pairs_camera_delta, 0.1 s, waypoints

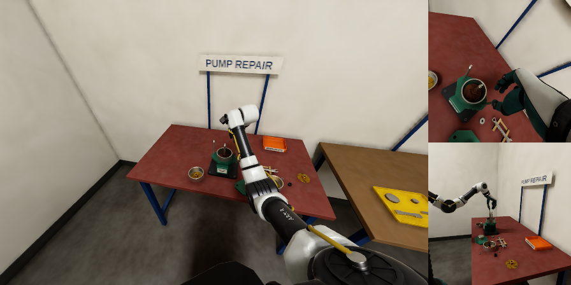R 107 -23 784, 1 79 61, -18 -60 78, 23, tips 15 28 124, 24 66 125, 6 66 125, -10 41 66, -22 39 59. Base. Camera 733, 0 -78 -62

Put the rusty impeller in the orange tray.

position x=-47 y=+40 z=+53 rotation rx=+0.3 ry=-0.4 rz=-0.2 grip=-1 thumb thumb_x=-1 thumb_y=+1 thumb_z=+0 middle middle_x=+0 middle_y=+0 middle_z=+0 ring ring_x=+0 ring_y=+0 ring_z=+0 little little_x=+0 little_y=+0 little_z=+0 | base forward=+0 left=+0 turn_left=+0.0
